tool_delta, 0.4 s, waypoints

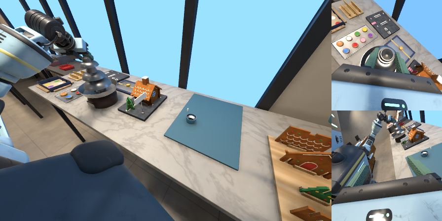R 293 123 93, -90 18 40, 44 28 85, 110. L -415 156 617, -10 64 76, 99 0 12, 44. Base. Camera 435, 0 64 77, 100 0 0

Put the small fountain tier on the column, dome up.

R500500500 L487500511500500500490 B500500500
